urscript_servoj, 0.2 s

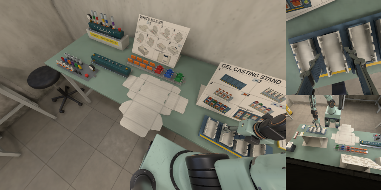R joints 58 24 22 139 -19 12 -17, 321 -188 76, 15 0 -99, -5 -100 -1, 55. Torso joints 401. Base. Camera -21 168 701, 45 25 -86, 48 -88 0
servoj([1.0087, 0.4261, 0.3904, 2.4303, -0.3300, 0.2009, -0.2943])
rq_move(153)
set_torso([0.401])
set_base([0.000, 0.000, 0.0000])

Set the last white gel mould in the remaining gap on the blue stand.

servoj([0.9789, 0.4459, 0.3587, 2.4308, -0.3446, 0.1764, -0.2809])
rq_move(167)
